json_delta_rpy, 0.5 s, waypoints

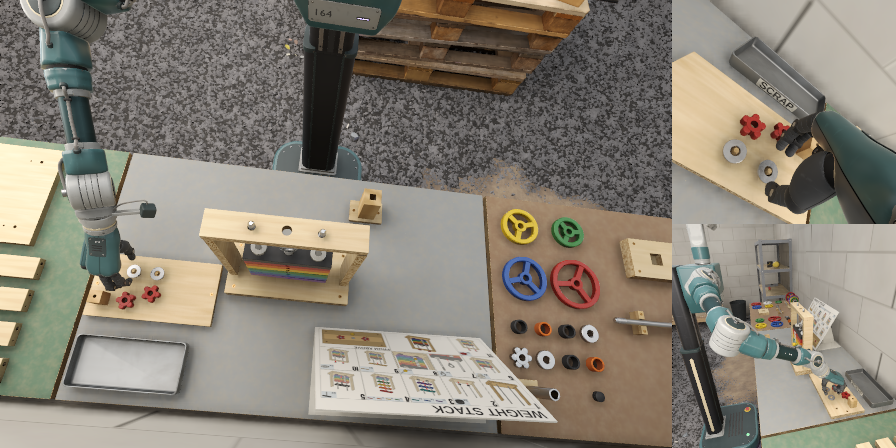R 560 -410 61, 1 -1 -100, 100 1 1, 40, tips 15 20 124, 24 75 125, 6 75 125, -10 40 66, -21 39 60. Base. Camera 719 0 933, -35 7 -93, -8 99 10

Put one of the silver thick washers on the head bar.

{"arm": {"position": {"x": -1.2, "y": 1.5, "z": -28.5}, "grip": 0.42, "thumb": {"thumb_x": 0.1, "thumb_y": -0.2, "thumb_z": 0.0}, "index": {"index_x": 0.3, "index_y": 0.4, "index_z": 0.1}, "middle": {"middle_x": 0.0, "middle_y": 0.2, "middle_z": 0.0}, "ring": {"ring_x": -0.1, "ring_y": 0.0, "ring_z": 0.0}, "little": {"little_x": 0.3, "little_y": 0.0, "little_z": 0.5}}, "base": {"forward": 0.1, "left": 0.0, "turn_left": 0.0}}
